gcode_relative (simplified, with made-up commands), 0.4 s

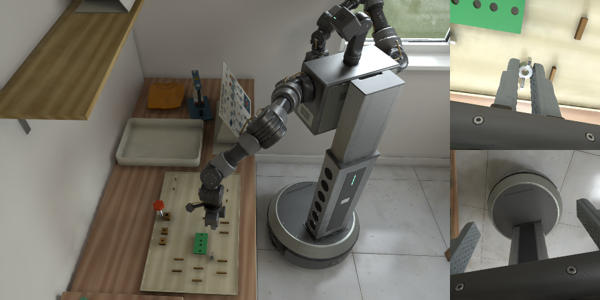R 378 -87 995, 0 0 -100, 0 -100 0, 110. L -208 708 877, 0 1 -100, 88 -48 0, 15. Base. Camera -889 913 2063, 64 -24 -73, -38 -93 -2

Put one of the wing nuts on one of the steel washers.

T2 G91 G1 X81.6 Y-24.8 Z39.6 A-0.2 B-0.1 C4.0 S9.9
